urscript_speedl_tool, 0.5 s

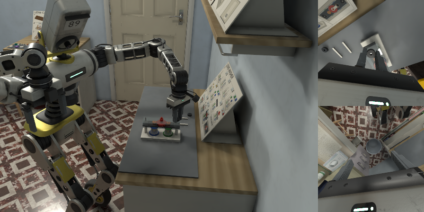R -343 459 710, 0 100 0, 49 0 87, 110. L 100 662 1042, 0 100 0, -72 0 -69, 24. Base. Camera 1539, 1 50 87, 100 -2 0

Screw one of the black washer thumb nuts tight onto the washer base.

speedl(in_tool([0.000, 0.000, 0.000, 0.00, 0.00, 0.00]), a=5) # right
rq_move(0) # right
speedl(in_tool([0.000, 0.000, 0.001, 0.01, 0.00, 2.03]), a=5) # left
rq_move(255) # left
set_base([0.000, 0.000, 0.000])
